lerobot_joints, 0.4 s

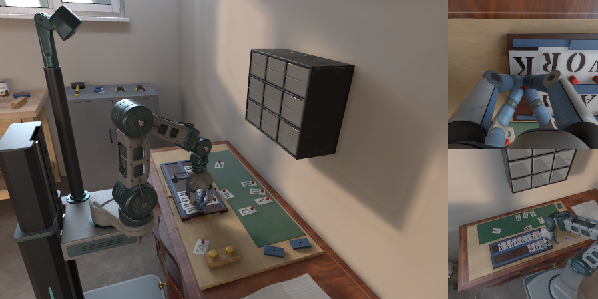R joints 60 -80 -4 133 0 51 -25, 391 -57 62, 0 0 -100, 71 70 0, 7, tips 0 -12 157, 12 0 157, 0 13 157, -13 0 157. Torso joints 511. Base. Camera 91 -989 775, 36 83 -43, 93 -37 4
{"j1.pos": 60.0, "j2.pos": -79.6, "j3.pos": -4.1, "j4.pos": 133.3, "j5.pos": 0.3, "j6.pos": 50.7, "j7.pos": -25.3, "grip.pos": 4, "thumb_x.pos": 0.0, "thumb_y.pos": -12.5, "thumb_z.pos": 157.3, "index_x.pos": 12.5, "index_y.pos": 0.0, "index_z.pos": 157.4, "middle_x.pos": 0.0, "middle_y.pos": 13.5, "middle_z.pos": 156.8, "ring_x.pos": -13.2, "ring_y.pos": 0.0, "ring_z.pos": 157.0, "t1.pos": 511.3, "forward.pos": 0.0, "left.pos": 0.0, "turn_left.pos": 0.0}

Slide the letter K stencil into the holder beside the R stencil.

{"j1.pos": 60.5, "j2.pos": -81.1, "j3.pos": -4.9, "j4.pos": 136.3, "j5.pos": 1.0, "j6.pos": 46.5, "j7.pos": -24.8, "grip.pos": 0, "thumb_x.pos": 0.0, "thumb_y.pos": -4.5, "thumb_z.pos": 153.4, "index_x.pos": -0.4, "index_y.pos": 0.0, "index_z.pos": 150.4, "middle_x.pos": 0.0, "middle_y.pos": 3.0, "middle_z.pos": 151.5, "ring_x.pos": -1.2, "ring_y.pos": 0.0, "ring_z.pos": 150.4, "t1.pos": 511.3, "forward.pos": 0.0, "left.pos": 0.0, "turn_left.pos": 0.0}
